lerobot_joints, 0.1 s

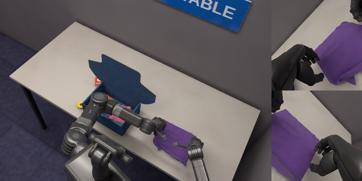R joints 66 38 -71 99 48 -62 37, 546 -113 867, 2 1 -100, 91 41 3, 38, tips 15 21 124, 21 73 126, 4 73 125, -13 74 122, -28 75 109. L joints 69 32 -81 110 32 -86 80, 495 86 867, 3 0 -100, -100 -7 -3, 38, tips 15 -20 124, 21 -73 125, 4 -73 125, -13 -74 122, -28 -76 109. Torso joints 284. Base. Camera -168 -320 2297, 43 40 -81, 72 -69 4
{"right_j1.pos": 65.5, "right_j2.pos": 38.4, "right_j3.pos": -71.3, "right_j4.pos": 98.6, "right_j5.pos": 47.5, "right_j6.pos": -61.6, "right_j7.pos": 36.7, "right_grip.pos": 39, "right_thumb_x.pos": 14.9, "right_thumb_y.pos": 20.7, "right_thumb_z.pos": 124.3, "right_index_x.pos": 21.1, "right_index_y.pos": 73.2, "right_index_z.pos": 125.6, "right_middle_x.pos": 4.1, "right_middle_y.pos": 73.3, "right_middle_z.pos": 125.4, "right_ring_x.pos": -12.5, "right_ring_y.pos": 73.8, "right_ring_z.pos": 121.6, "right_little_x.pos": -27.7, "right_little_y.pos": 75.4, "right_little_z.pos": 109.2, "left_j1.pos": 69.3, "left_j2.pos": 32.2, "left_j3.pos": -81.2, "left_j4.pos": 109.8, "left_j5.pos": 31.9, "left_j6.pos": -85.7, "left_j7.pos": 80.1, "left_grip.pos": 39, "left_thumb_x.pos": 14.6, "left_thumb_y.pos": -20.2, "left_thumb_z.pos": 124.1, "left_index_x.pos": 21.1, "left_index_y.pos": -73.0, "left_index_z.pos": 125.1, "left_middle_x.pos": 3.7, "left_middle_y.pos": -72.9, "left_middle_z.pos": 125.3, "left_ring_x.pos": -12.8, "left_ring_y.pos": -73.7, "left_ring_z.pos": 122.0, "left_little_x.pos": -27.8, "left_little_y.pos": -75.6, "left_little_z.pos": 109.4, "t1.pos": 284.0, "forward.pos": 0.0, "left.pos": 0.0, "turn_left.pos": 0.0}

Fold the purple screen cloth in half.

{"right_j1.pos": 64.1, "right_j2.pos": 36.9, "right_j3.pos": -71.8, "right_j4.pos": 95.2, "right_j5.pos": 46.5, "right_j6.pos": -59.1, "right_j7.pos": 35.4, "right_grip.pos": 39, "right_thumb_x.pos": 15.0, "right_thumb_y.pos": 20.6, "right_thumb_z.pos": 124.3, "right_index_x.pos": 21.1, "right_index_y.pos": 73.3, "right_index_z.pos": 125.5, "right_middle_x.pos": 4.2, "right_middle_y.pos": 73.4, "right_middle_z.pos": 125.4, "right_ring_x.pos": -12.5, "right_ring_y.pos": 73.9, "right_ring_z.pos": 121.6, "right_little_x.pos": -27.4, "right_little_y.pos": 75.0, "right_little_z.pos": 109.1, "left_j1.pos": 67.5, "left_j2.pos": 31.7, "left_j3.pos": -82.0, "left_j4.pos": 107.4, "left_j5.pos": 29.9, "left_j6.pos": -83.7, "left_j7.pos": 80.4, "left_grip.pos": 40, "left_thumb_x.pos": 14.8, "left_thumb_y.pos": -19.9, "left_thumb_z.pos": 124.1, "left_index_x.pos": 21.1, "left_index_y.pos": -73.1, "left_index_z.pos": 125.1, "left_middle_x.pos": 3.8, "left_middle_y.pos": -72.2, "left_middle_z.pos": 125.3, "left_ring_x.pos": -12.8, "left_ring_y.pos": -73.8, "left_ring_z.pos": 122.0, "left_little_x.pos": -27.8, "left_little_y.pos": -75.6, "left_little_z.pos": 109.4, "t1.pos": 284.0, "forward.pos": 0.1, "left.pos": 0.0, "turn_left.pos": 0.0}
